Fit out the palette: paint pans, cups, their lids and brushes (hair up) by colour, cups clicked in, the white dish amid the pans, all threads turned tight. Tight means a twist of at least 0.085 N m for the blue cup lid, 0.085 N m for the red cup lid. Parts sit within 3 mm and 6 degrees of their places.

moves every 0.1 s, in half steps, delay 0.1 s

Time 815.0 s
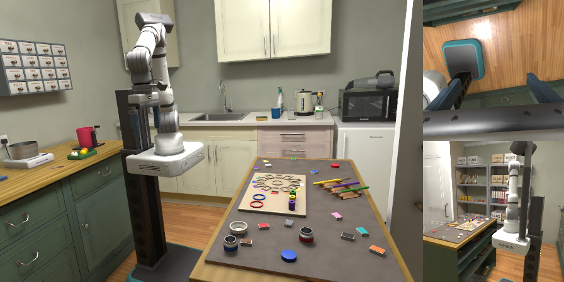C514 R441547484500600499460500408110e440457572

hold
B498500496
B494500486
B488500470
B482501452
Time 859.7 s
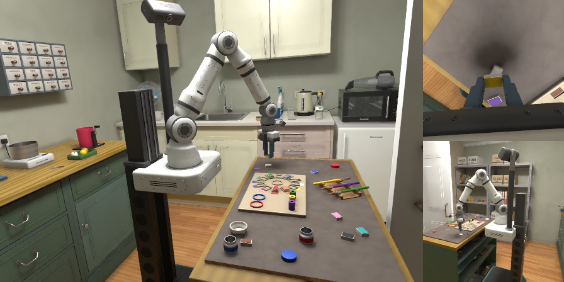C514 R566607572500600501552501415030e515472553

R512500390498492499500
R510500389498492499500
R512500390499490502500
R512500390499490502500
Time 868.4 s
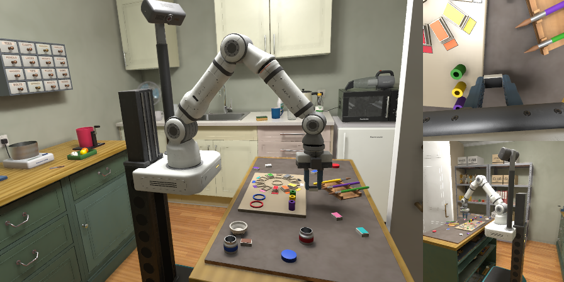C514 R583606475500600500599500489030e524482504

R491498609500472500500
R491500609502474501500
R490504606502474501500
R491512605501478498500
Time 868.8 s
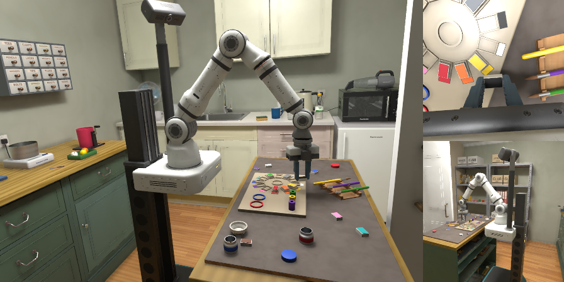C514 R581606498500600500600500508030e523477516

R490522596501484498500
R493530564
R497532528502498501500
R499520506
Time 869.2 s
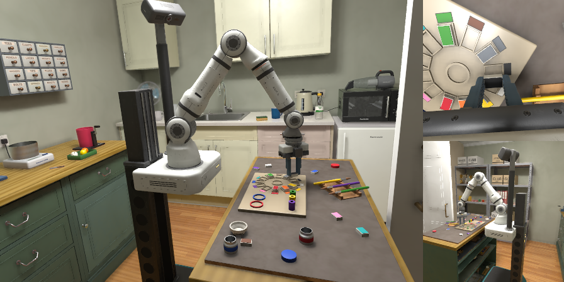C514 R579611517501600500598499521030e526477525

hold
hold
hold
R501504498
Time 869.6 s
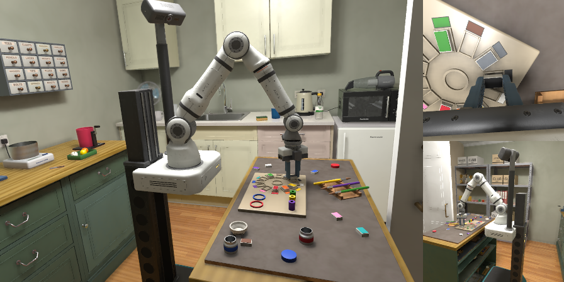C514 R579613517501600500598499520030e526478525

R502508501
R502510501
R500508500
R500506500
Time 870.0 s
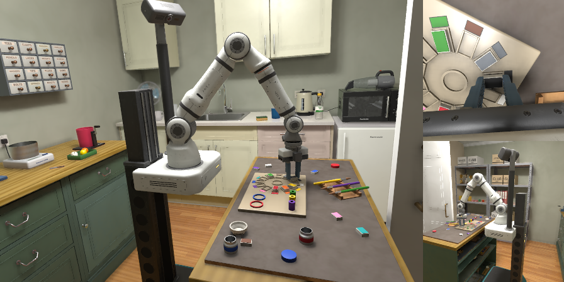C514 R579614517500600500598500520030e527479525

R500506500
hold
hold
hold
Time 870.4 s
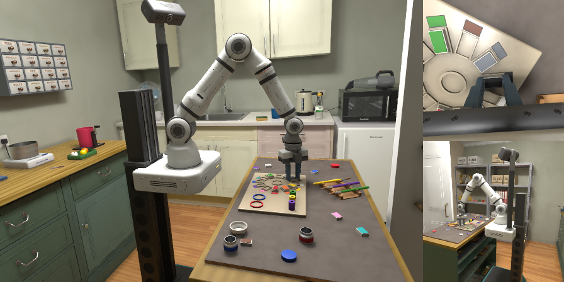C514 R579616517500600500598499520030e528479524

R498500499499500502510
R498500499499500502507
hold
hold
R500492500
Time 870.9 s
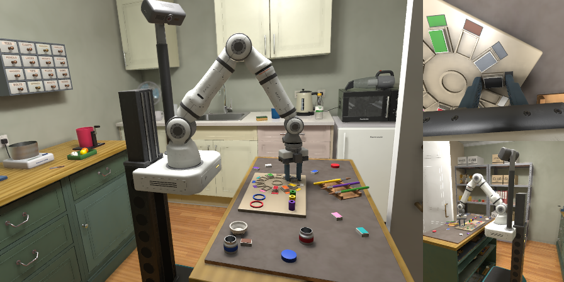C514 R579616517500600500598500520037e528480525

R502480501
R514468512500496500500
R537464529500486500500
R559470547500478500509
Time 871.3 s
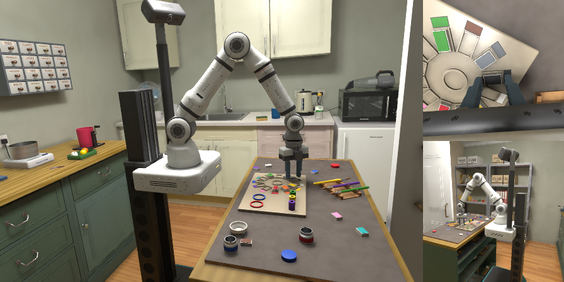C514 R580612518500600500598500521037e526478525

R574482557500472500500
R579492561500468500500
R579500561501466498500
R577506561501468498500
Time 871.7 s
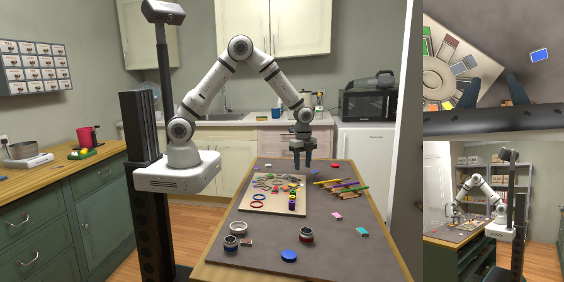C514 R594608529500600500592501540046e531481532

R574510557500472500500
R558516545500480500500
R534522526501490498500
R512520508501496498500
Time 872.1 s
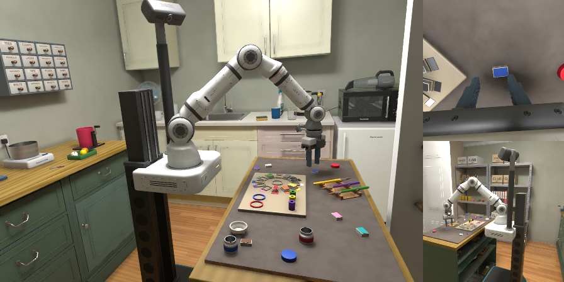C514 R610610542500600499582501558046e541491538

R504510502
hold
hold
hold
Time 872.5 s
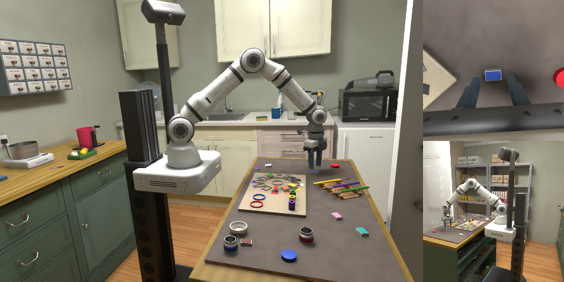C514 R611612542500600500581500559046e541492538

hold
R498506499
R500512500
R500520500
R500526500
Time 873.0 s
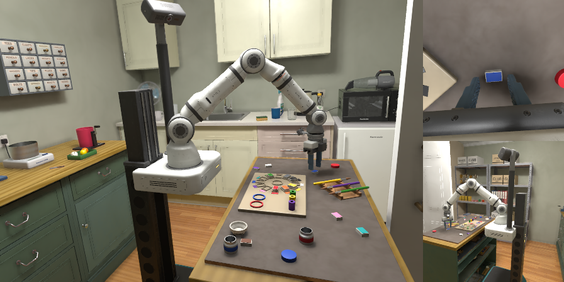C514 R611614542500600500581500559046e542493538

R498524499
R500516500
R500508500
hold
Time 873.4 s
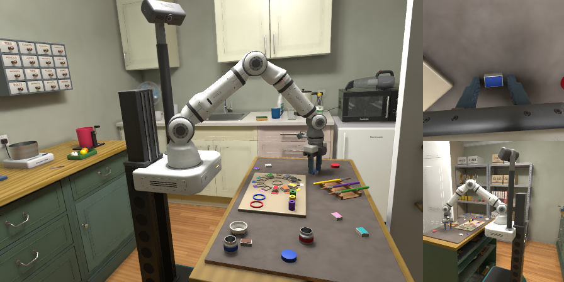C514 R611619542500600500581500559046e544495538

hold
R500500500502500501481
hold
R500500500500500500500
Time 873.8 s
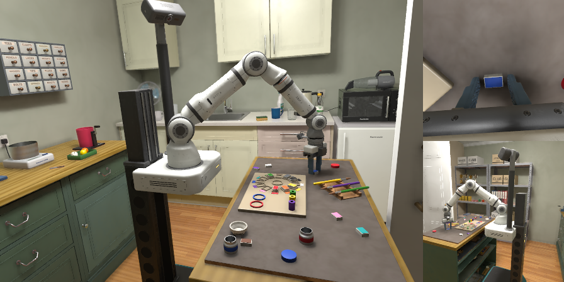C514 R611619542500600501581500559046e544495538

hold
hold
hold
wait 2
R498482499
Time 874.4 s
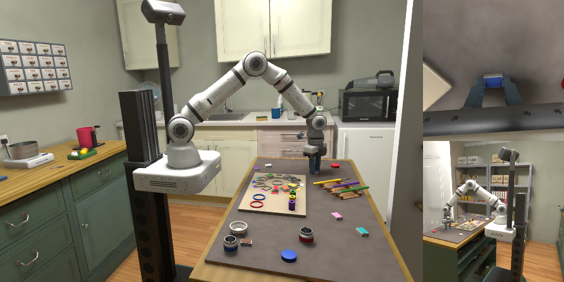C514 R611619542500600500581500559030e544496538

R494462499500502500500
R470446489500512500500
R441442480500522500500
R422456473500532500500
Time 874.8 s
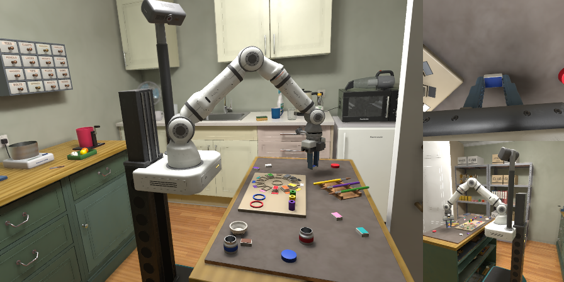C514 R607611541500600500584500554030e540491538

R414476471500538500500
R410492469499538502500
R410498471499538502500
R410498471500540500500
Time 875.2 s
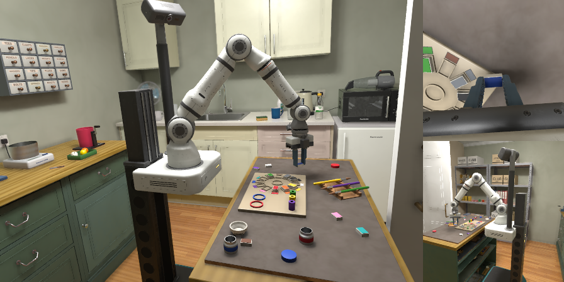C514 R589606534500600500595500530030e528479534

R410500469500540500500
R410500469499538502500
R410500469499538502500
R410500471500540500500
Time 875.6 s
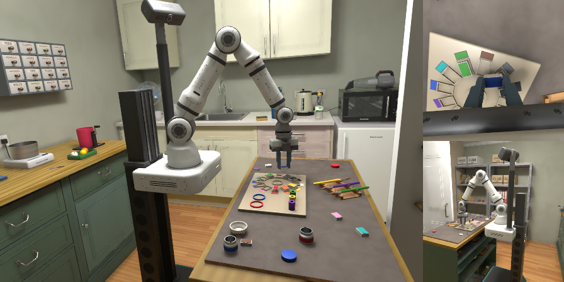C514 R570606528500600500600500502030e518472531

R410502471500540500500
R409512468501536503500
R414522471501530503500
R439530479499518502500
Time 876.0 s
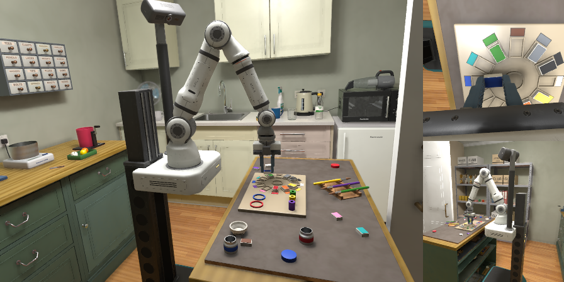C514 R551608521500600501597500474030e510467528

R470530489498508499500
R490522497
hold
hold
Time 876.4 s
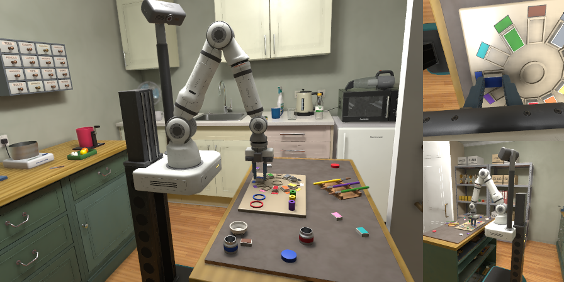C514 R544613519500600500595500468030e511468525

hold
hold
hold
R502502501
R503506499
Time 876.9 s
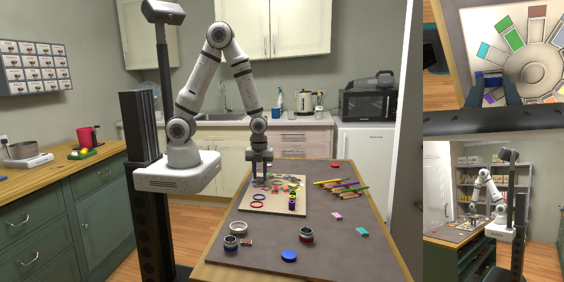C514 R544613519500600500595500469030e511468525

R503508499
R500508500
R499508502
R497508501
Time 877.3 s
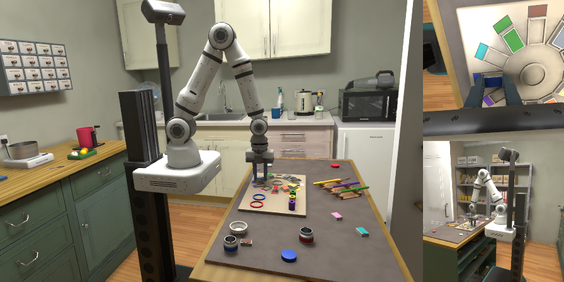C514 R545615519500600500595500469030e513469525

hold
hold
hold
R500500500500500500510
R500500500500500500507
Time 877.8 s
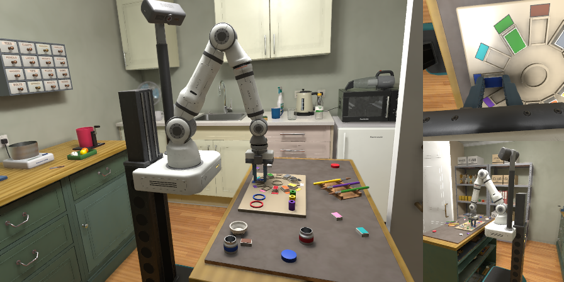C514 R545616519500600500595500469030e514469525

hold
hold
R502492501
R502476501
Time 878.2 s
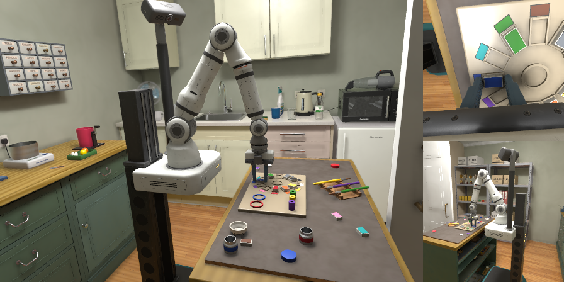C514 R545616519500600500595500469037e514470525

R507466521500498500500
R520464554500492500500
R532472585500488500509
R536484598500484500500
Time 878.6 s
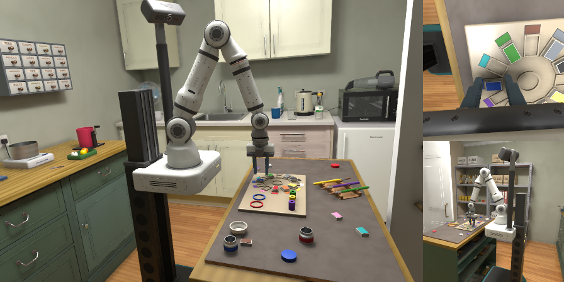C514 R548609527501600500596499472037e509466529

R537494601502482501500
R537498601502482501500
R538500604502482501500
R538502604500482500500
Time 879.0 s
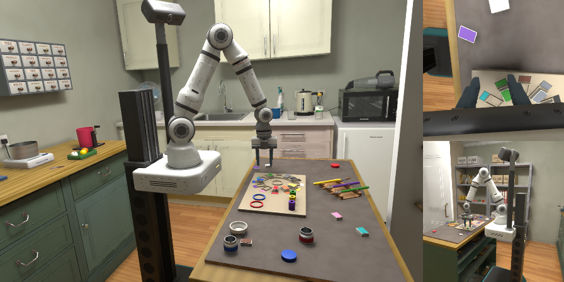C514 R555608548500600500599500484046e510467540

R537506601500482500500
R536510598502484501500
R530516580502490501500
R518524549
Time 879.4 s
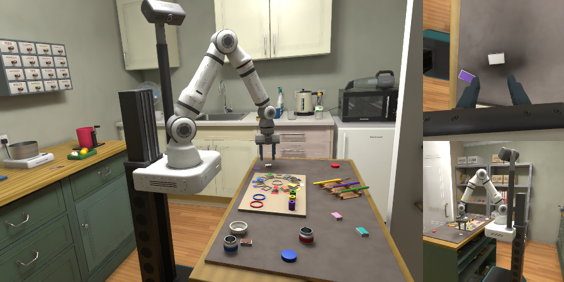C514 R563609569500600500600500496046e515471551

R507522521501498498500
R502512505
hold
hold
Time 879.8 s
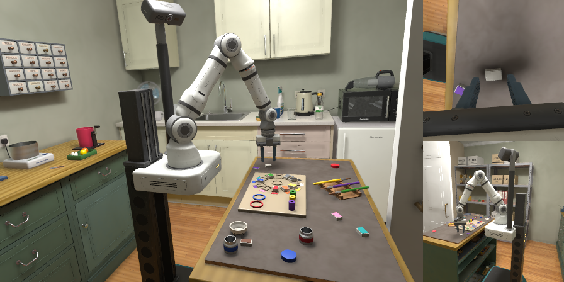C514 R564613573500600500600500498046e519475556

R500504500
R500512500
R500522500
R500526500
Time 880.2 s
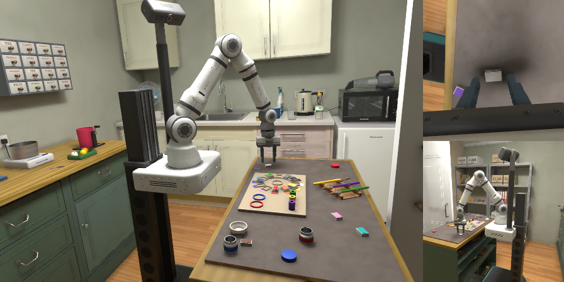C514 R564615573500600500600500498046e521476556

R500524500
R500516500
R498508499
hold
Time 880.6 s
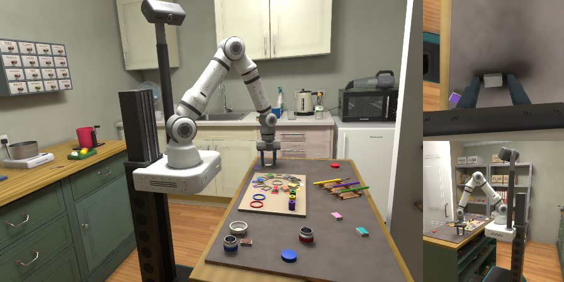C514 R564619573500600500600500498046e523478557

R500500500
R500500500500500500481
hold
hold
hold
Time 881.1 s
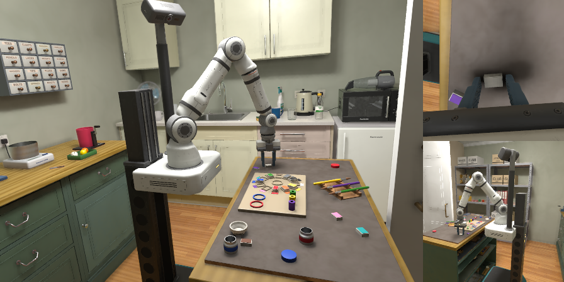C514 R564619573500600500600500498036e523478557

hold
hold
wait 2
R500484500
R501464498
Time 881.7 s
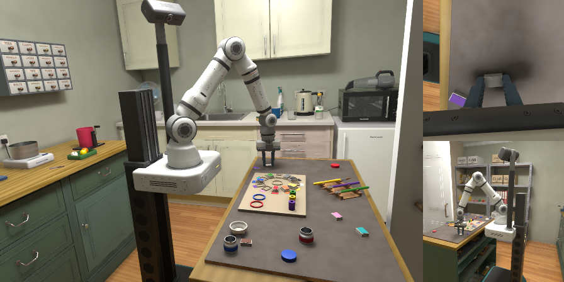C514 R564619573500600500600500498030e523478557

R501434494500502500500
R502412487500504500500
R506404470500508500500
R511414447500510500500
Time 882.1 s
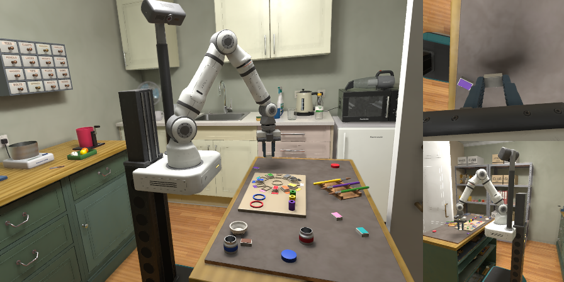C514 R565604571500600500600500496030e515471553

R519444420502512501500
R522474402500512500500
R524494393500512500500
R522500393499510502500
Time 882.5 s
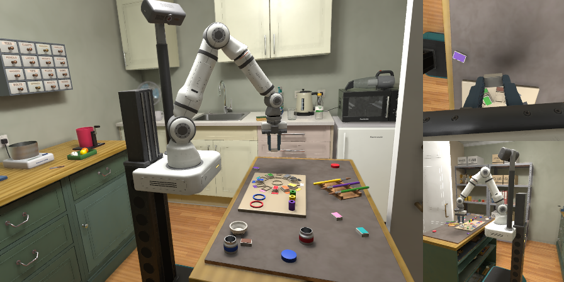C514 R569594554500600501599500487030e507466543

R522502393499510502500
R524502393498512499500
R524500393498512499500
R522502393498510499500
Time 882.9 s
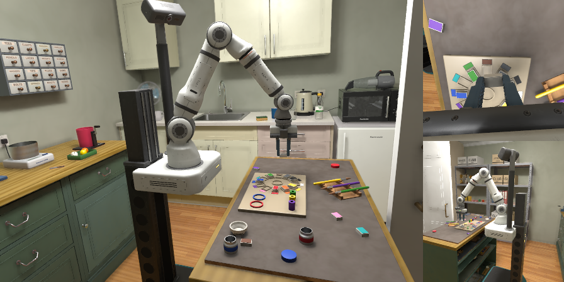C514 R574594531500600501598500479030e510467534

R521520399498510499500
R520542410498512499500
R514570436500510500500
R508586462500508500500
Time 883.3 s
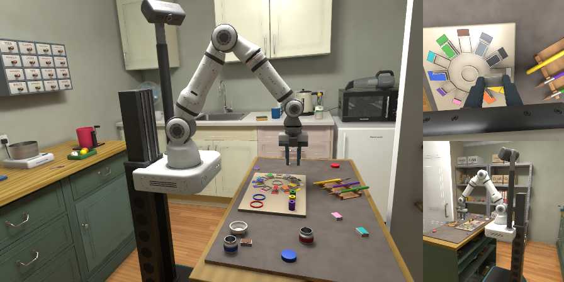C514 R578600511500600501596500471030e516471524

R503574486
R502548496
R499522502
R499508502
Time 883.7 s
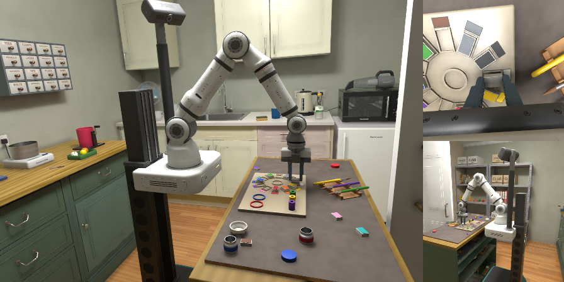C514 R579613508500600501595500469030e526478520

hold
hold
R498498499505500498500
R498496499511500496500
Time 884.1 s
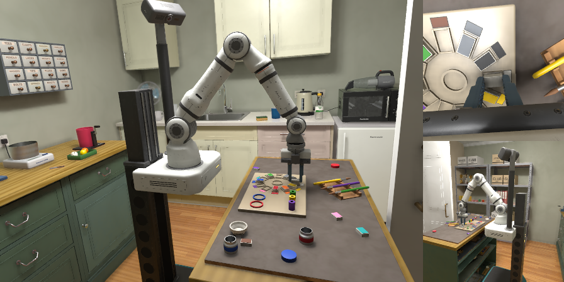C514 R579614508500600501595500469030e527479520

R499496497513500495500
R499496497513500495500
R498498499511500496500
hold
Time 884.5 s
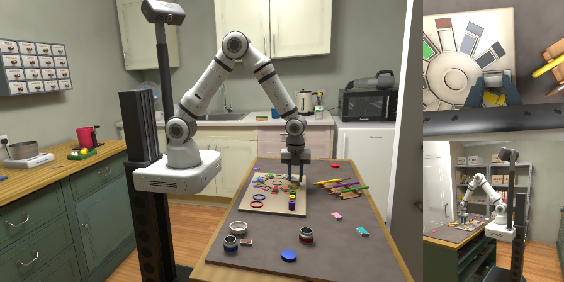C514 R578613508503599510595500469030e525479517

hold
hold
R500500500496500503500
R500500500492500503500
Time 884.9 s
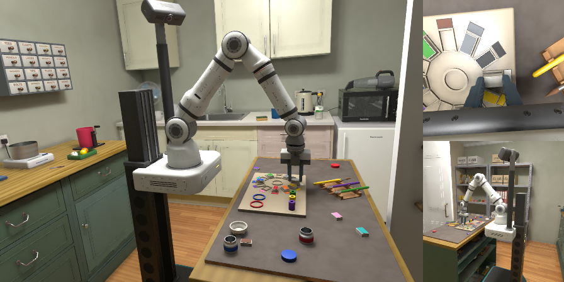C514 R578613508504599511595500469030e525478516

R501502503487500503500
R501502503485500504500
R500500500487500505500
R500500500489500504500
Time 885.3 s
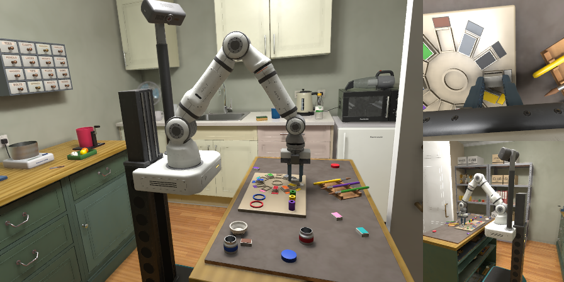C514 R578613508501600501595500469030e526479519

hold
hold
hold
R498502499
R498504499
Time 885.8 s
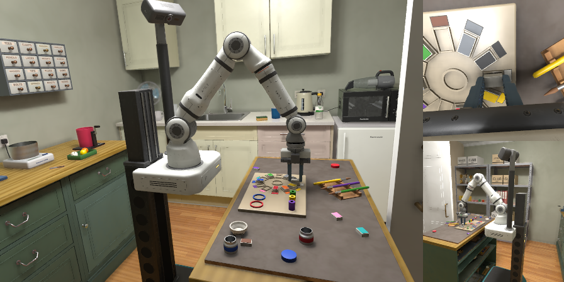C514 R578613508500600499595500469030e526479520

R500506500
R500508500
R500508500
R500506500
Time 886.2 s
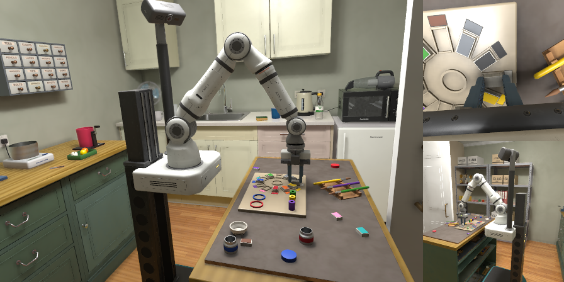C514 R578615508500600499595500469030e527479520

R500504500
hold
hold
R500500500500500500507
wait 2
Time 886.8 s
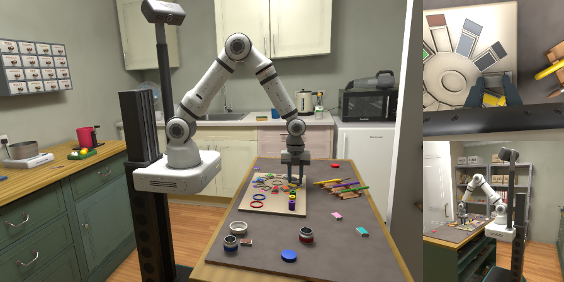C514 R578615508500600499595500469030e528480520

hold
R498492499
R500476496
R507464472500508500500
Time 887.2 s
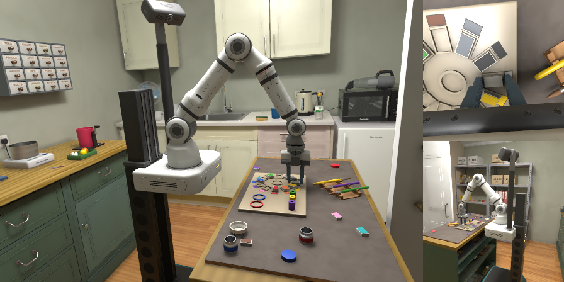C514 R578615508500600499595500469037e527480520

R517464435500518500500
R526474403500532500509
R528488389500544500500
R529496387500550500500
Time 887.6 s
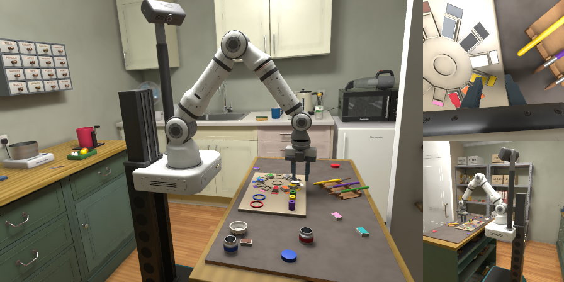C514 R581608496500600499590500457037e525479515

R528498385500552500500
R528500385500552500500
R530500385500552500500
R530500385498552499500
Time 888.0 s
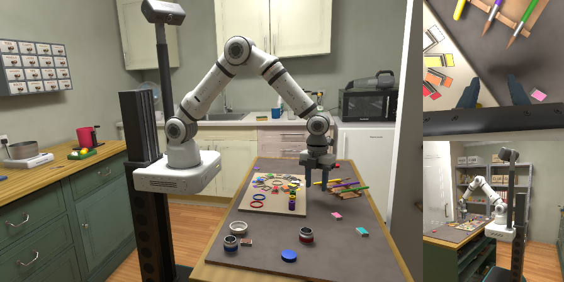C514 R588608472499600500569500427046e528485502

R530500385498552499500
R528500385498552499500
R530500385500552500500
R529504387500548500500
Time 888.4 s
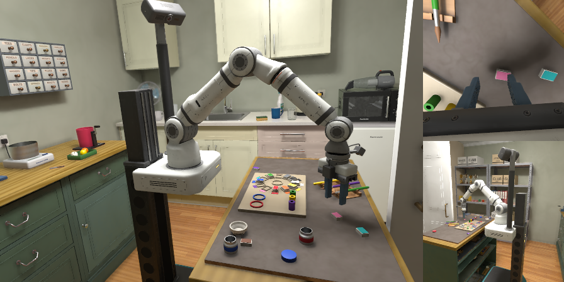C514 R594608448500600500536500407046e531496489

R527510391498540499500
R522518410498528499500
R514524444498514499500
R507520477
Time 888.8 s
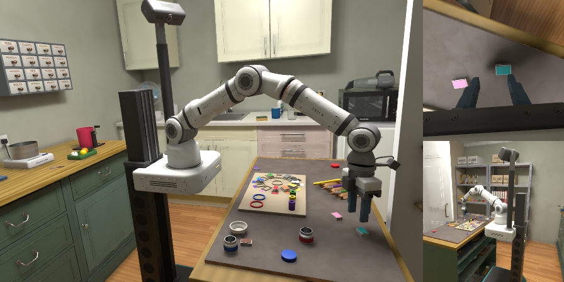C514 R600610425500600500507501400046e534512478

R504510493
hold
hold
hold
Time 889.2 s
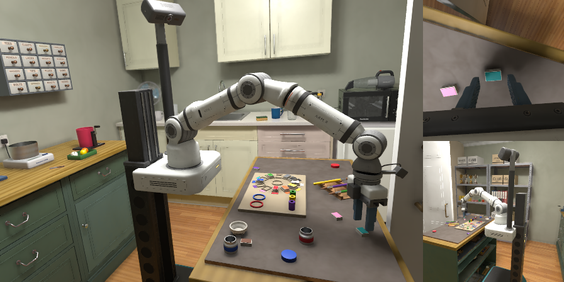C514 R601613422500600500506500400046e535516476

hold
R499504502
R497512501
R497520501
R500524500
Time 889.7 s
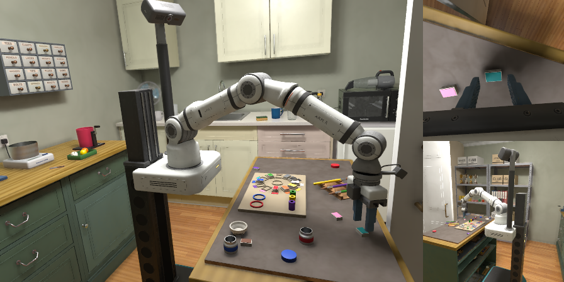C514 R601614422500600500506500400046e535516476

R500522500
R500518500
hold
hold
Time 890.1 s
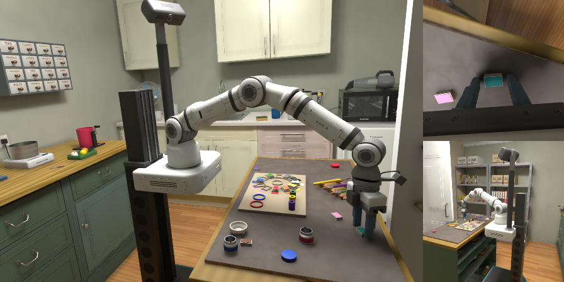C514 R601619422500600500506500400046e536519475

R500498500500500500481
hold
hold
hold
